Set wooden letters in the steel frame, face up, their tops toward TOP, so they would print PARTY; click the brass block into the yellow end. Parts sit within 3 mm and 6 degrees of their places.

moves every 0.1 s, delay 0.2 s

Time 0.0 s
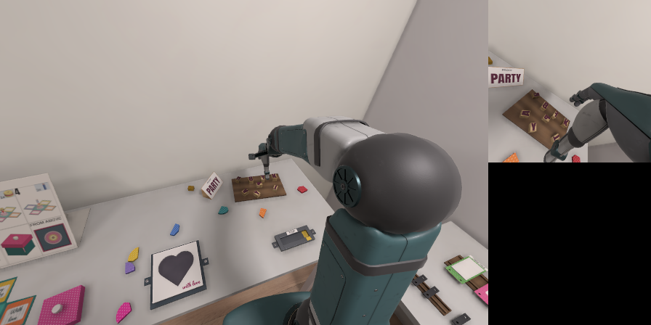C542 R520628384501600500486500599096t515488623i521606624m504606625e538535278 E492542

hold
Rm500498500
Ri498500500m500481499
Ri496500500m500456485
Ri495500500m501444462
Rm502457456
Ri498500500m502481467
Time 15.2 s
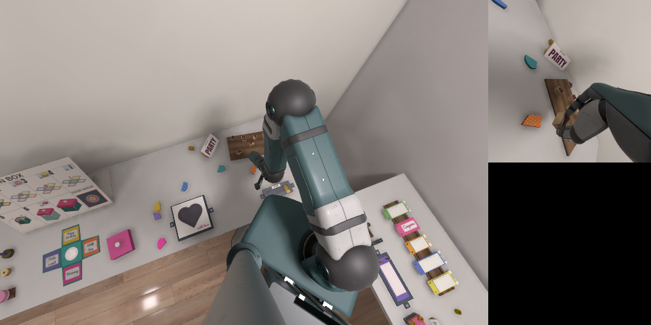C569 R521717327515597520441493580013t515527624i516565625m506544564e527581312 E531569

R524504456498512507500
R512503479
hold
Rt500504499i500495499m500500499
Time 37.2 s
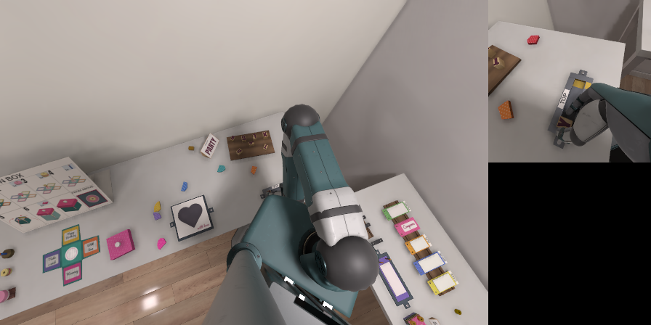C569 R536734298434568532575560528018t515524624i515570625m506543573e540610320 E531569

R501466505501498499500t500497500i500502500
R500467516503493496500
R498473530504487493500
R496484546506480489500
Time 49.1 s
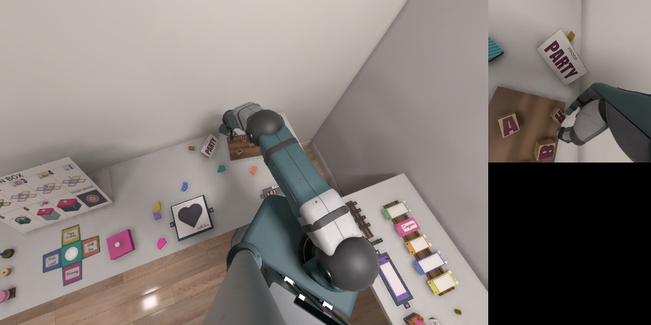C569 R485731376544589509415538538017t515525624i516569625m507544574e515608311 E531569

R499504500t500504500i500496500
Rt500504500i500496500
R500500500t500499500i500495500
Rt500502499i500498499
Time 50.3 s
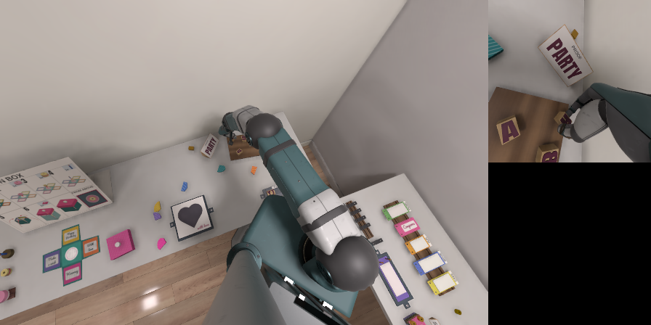C569 R484729376544589510415538537007t515531624i515563625m507544569e514605311 E531569

R520474473501491497500m500500497
R530486460501488495500
R536495452502485494500m500500497
R539500447502484494500
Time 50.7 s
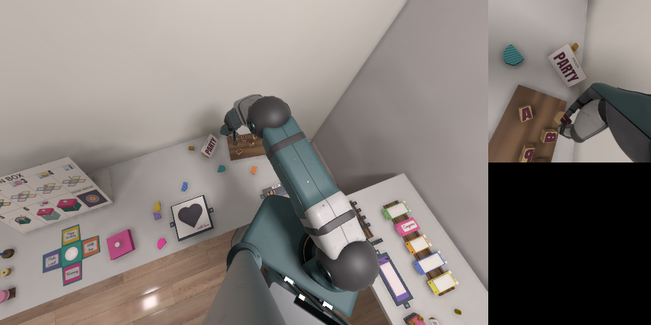C569 R492718366546587517413540528007t515531624i515563625m507544566e516586309 E531569

R539501446502484494500
R540501447501484494500m500501498
R540501447501485493500
R541501447501485494500
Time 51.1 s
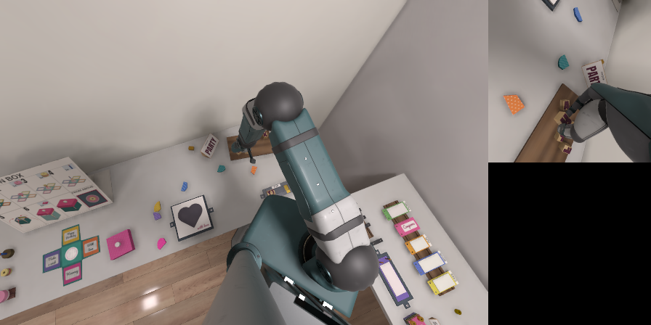C569 R508718344547582531412547509008t515531624i515563625m507544564e519575307 E531569

R540501447501485494500
R540501447501486494500
R541501448501487494500
R540505450501488494500
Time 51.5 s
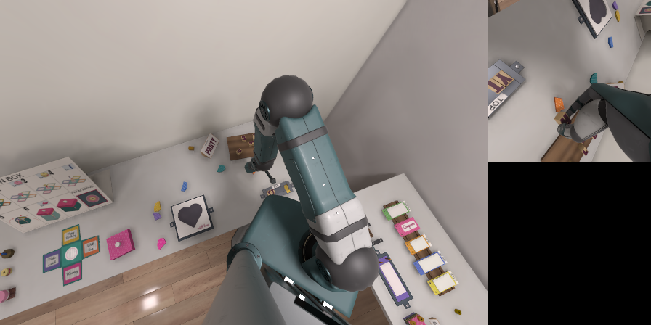C569 R524718322546577543417554492008t515531624i515563625m507545562e522572307 E531569

R538511452501489494500
R530518463501491495500
R520523475501495497500
R511520487500498498500
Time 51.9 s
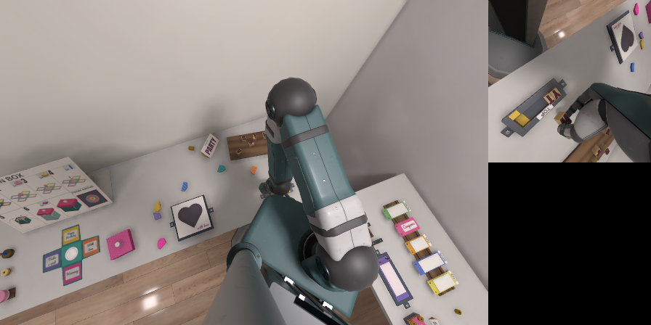C569 R539722304544573552423561480008t515531624i515563625m507545562e526582312 E531569

R505513496
R501506500500500500500
hold
hold
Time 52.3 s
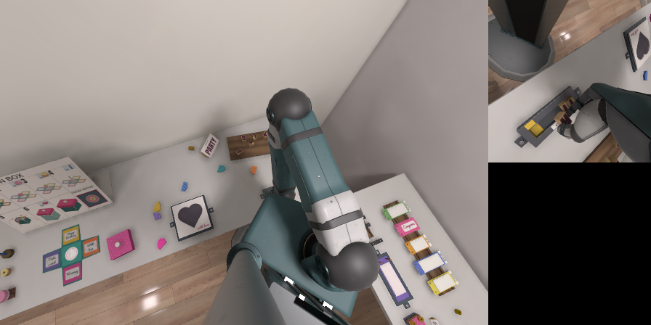C569 R542728300544572553424562479008t515531624i515563625m507545562e527590315 E531569

hold
R500501499500495498500
R501504499500489497500
R501508499501487496500
R500511499501488496500
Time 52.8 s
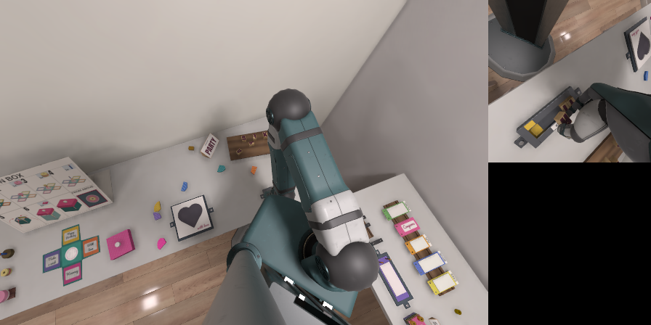C569 R541729300543571555427563475008t515531624i515563625m507545562e527591315 E531569

R500509500
R500507499500497499500
R500506499t501512497i501497500
R503504500
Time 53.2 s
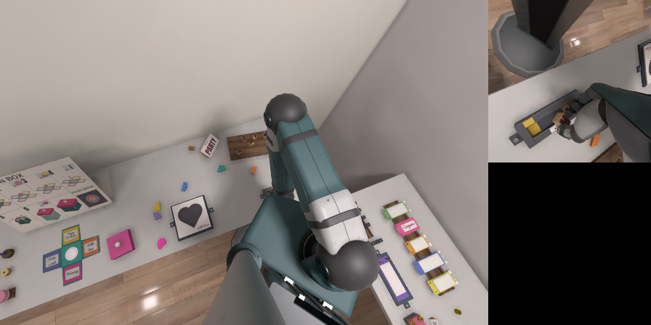C569 R541732300538569562433566467008t515528625i516558623m507545562e526595316 E531569

R523504509499510500500i500498500
R544505518499520500500
R538505517500516500500
R519504508t501510497i501492497
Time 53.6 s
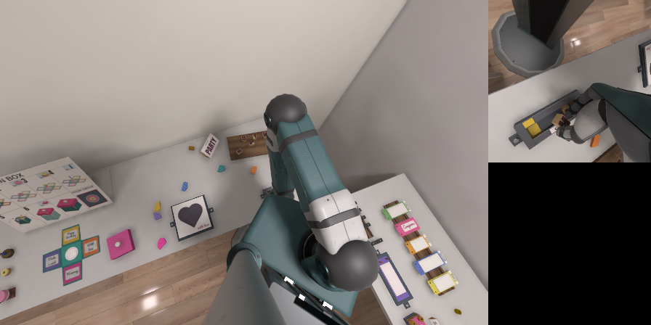C569 R546732302543569558431566472009t515528625i516558624m507545562e537595319 E531569

R504501499
R501501498499501500500t501507498
R502502501494501499500
R502503504490500499500t500506499i501493498
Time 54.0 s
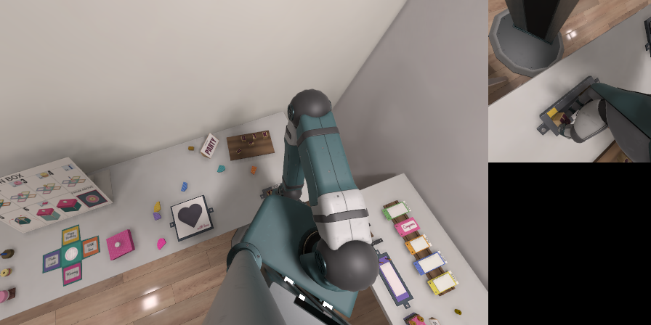C569 R553734305548569554428567479008t515530624i516561625m507545562e542595320 E531569

R499502503492500499500t500502500i500498500
R498502501t500499500i500501500
R500500500t500497500i500503500
R501498500t500495500i500505500
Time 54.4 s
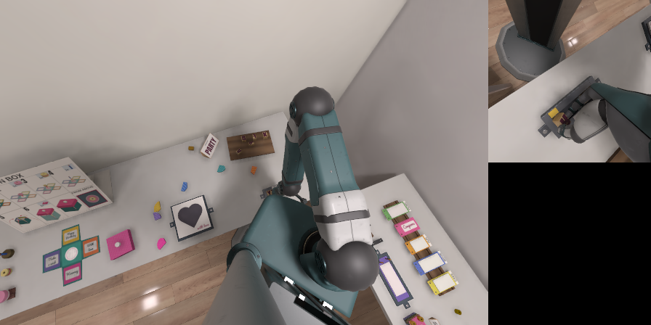C569 R553735305550574546429565472009t515529624i515561625m507545562e542593319 E531569

R501497500500501500500t501494500i500507500m500499505
R501498500t501497500m499499506
Rm499500507
Rm499500506
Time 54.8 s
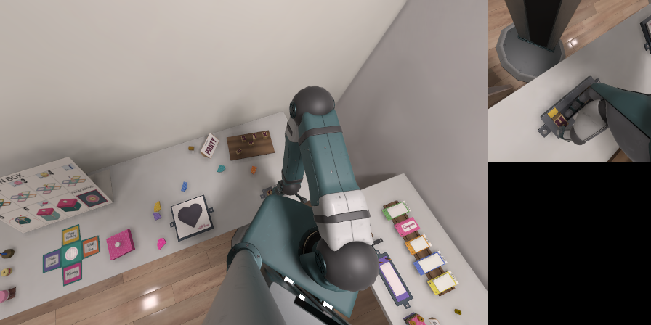C569 R553734305550574545429565473017t515524624i515567625m507544565e542592319 E531569

R501500500m500500502
Rm500500502
R500499500m500500502
R500494500
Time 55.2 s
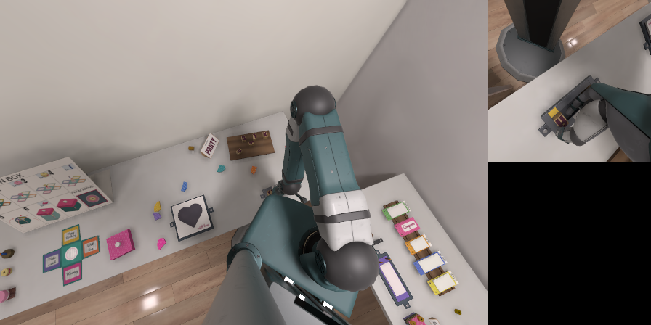C569 R554734305550574545429565473018t515524624i516570625m506544571e542592319 E531569

R500489500m500500502
R501485500501503501500m500500502
R501485500502508502500
R503490499506519505500
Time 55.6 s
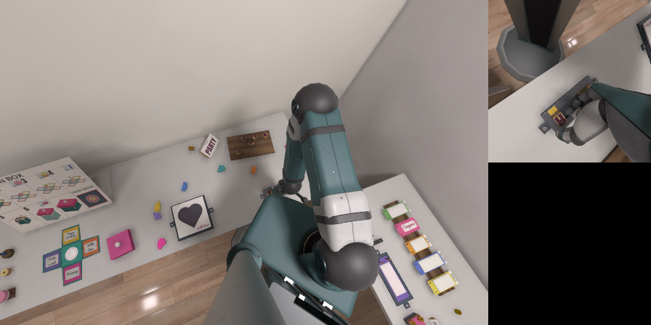C569 R554730305550574545428565474018t515524624i516570625m506544573e542588318 E531569

R505496499510530509500
R507499499512538512500
R508499500513542515500
R508499500514544517500
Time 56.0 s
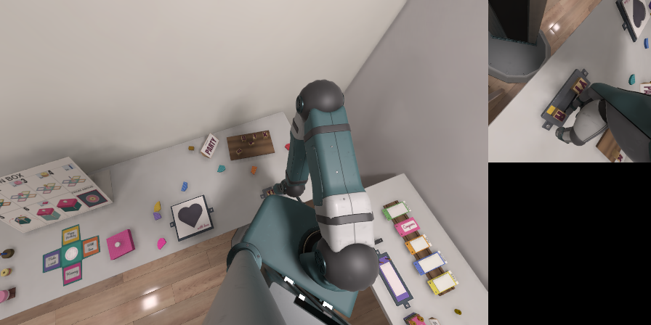C569 R556728304557575533418557512018t515524624i516570625m506544574e546588318 E531569

R509499499515544519500
R510499498516543521500
R510499497516542521500
R510501497514536520500
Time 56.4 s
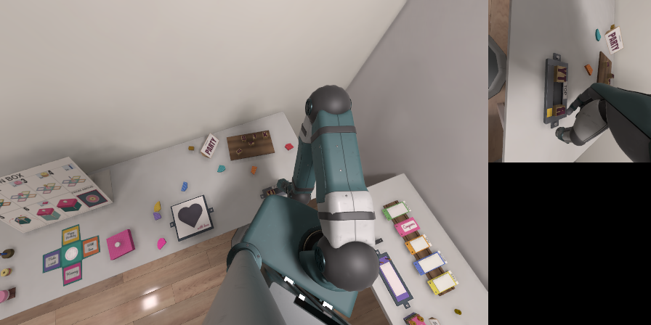C569 R559727304550585514434527570018t515524624i516570625m506544574e554595320 E531569

R508505498511528516500
R505513499507517510500
R502519499504508504500
R501517499
